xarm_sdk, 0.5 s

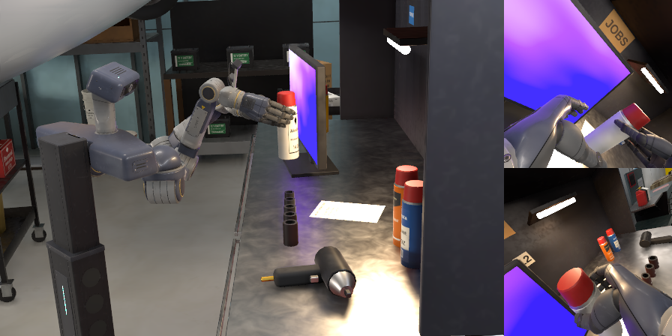R 480 -320 1381, 86 -29 -41, -32 -95 0, 57, tips 15 12 124, 20 84 125, 3 84 125, -13 82 121, -27 88 110. L 521 -216 1344, -42 -89 -16, -90 43 1, 96, tips 15 8 124, 21 -102 125, 4 -103 125, -13 -103 122, -28 -101 104. Camera -929 -1738 1822, 63 71 -30, 74 -67 -5
right.set_servo_cartesian([479.5, -320.4, 1380.8, -179.6, -65.7, -19.3])
right.set_gripper_position(504)
right.move_thumb(14.8, 12.3, 124.4)
right.move_index(20.1, 84.3, 125.1)
right.move_middle(3.2, 84.1, 125.3)
right.move_ring(-13.0, 81.9, 121.3)
right.move_little(-27.4, 87.6, 109.7)
left.set_servo_cartesian([521.2, -215.6, 1343.5, 176.4, -80.8, -111.7])
left.set_gripper_position(850)
left.move_thumb(15.1, 8.3, 124.2)
left.move_index(21.1, -102.4, 125.4)
left.move_middle(4.0, -102.8, 125.3)
left.move_ring(-12.5, -102.9, 121.6)
left.move_little(-28.3, -101.3, 104.0)

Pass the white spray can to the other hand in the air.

right.set_servo_cartesian([477.0, -306.6, 1387.1, -179.8, -66.0, -19.9])
right.set_gripper_position(375)
right.move_thumb(17.4, 47.9, 115.3)
right.move_index(20.0, 63.6, 122.2)
right.move_middle(4.7, 71.5, 123.2)
right.move_ring(-12.5, 76.6, 120.8)
right.move_little(-27.5, 88.5, 109.8)
left.set_servo_cartesian([522.8, -224.9, 1347.1, 179.2, -82.2, -115.4])
left.move_thumb(15.1, 8.5, 124.4)
left.move_index(21.1, -103.1, 125.4)
left.move_middle(4.0, -102.6, 125.3)
left.move_little(-28.2, -101.4, 104.2)
